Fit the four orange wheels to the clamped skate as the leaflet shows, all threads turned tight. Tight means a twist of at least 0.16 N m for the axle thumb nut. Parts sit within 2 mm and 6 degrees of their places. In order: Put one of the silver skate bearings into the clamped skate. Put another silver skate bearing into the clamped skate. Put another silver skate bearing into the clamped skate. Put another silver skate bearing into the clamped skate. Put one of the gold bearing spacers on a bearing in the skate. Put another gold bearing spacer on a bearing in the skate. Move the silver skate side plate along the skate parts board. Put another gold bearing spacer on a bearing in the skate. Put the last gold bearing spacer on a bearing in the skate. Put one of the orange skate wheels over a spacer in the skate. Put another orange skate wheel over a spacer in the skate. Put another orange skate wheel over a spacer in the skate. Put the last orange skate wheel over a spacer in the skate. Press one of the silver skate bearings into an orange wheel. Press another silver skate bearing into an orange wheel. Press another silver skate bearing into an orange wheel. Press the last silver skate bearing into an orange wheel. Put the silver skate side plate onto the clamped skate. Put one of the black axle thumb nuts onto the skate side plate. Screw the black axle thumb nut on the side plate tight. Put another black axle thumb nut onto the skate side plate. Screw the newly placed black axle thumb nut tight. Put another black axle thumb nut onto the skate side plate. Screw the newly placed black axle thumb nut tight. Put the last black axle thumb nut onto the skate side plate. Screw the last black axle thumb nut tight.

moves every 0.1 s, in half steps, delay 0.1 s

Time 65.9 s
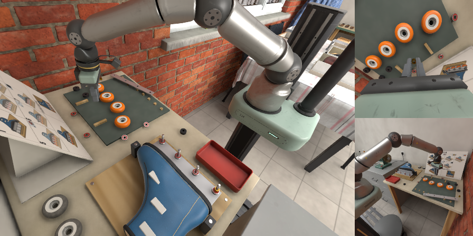C543 R443606375499600500518500402011e526518371

R583470442500512500500
R585474441501510499500
R586478439501510499500
R586482439499512499500
R586484439499512499500
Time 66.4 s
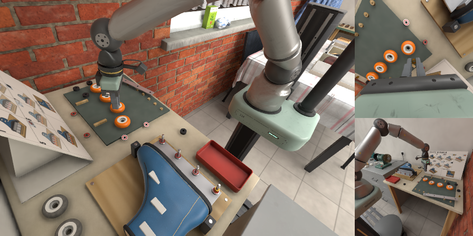C543 R466598358499600500507500400011e544497361

R586486439501510499500e566458467
R586490439501510499500e565464469
R586492439500510500500
R588494441500512500500
R588494438499512499500
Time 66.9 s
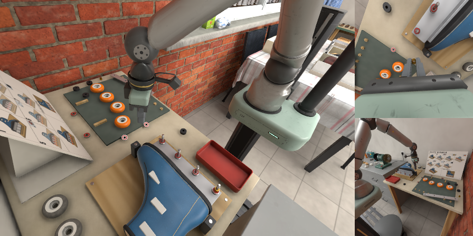C543 R490595342499600500497500400011e562486354

R588498438499510499500
R586500439501510499500
R588502438501510499500
R588506438500510500500
R585512441500512500500
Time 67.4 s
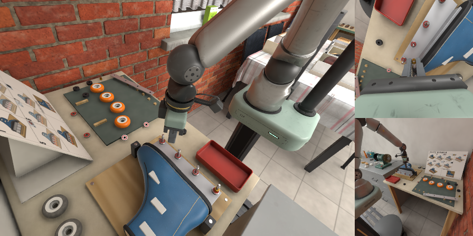C543 R514595325500600500487500401011e578479350

R579518443499510499500
R564522453499508499500
R548526466500506500500
R528528480
R511526492
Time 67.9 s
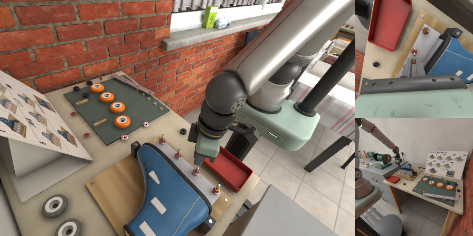C543 R532601312500600500479500402011e588479346

hold
R500504500
hold
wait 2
R500504500500494500500
R499510499500488500500
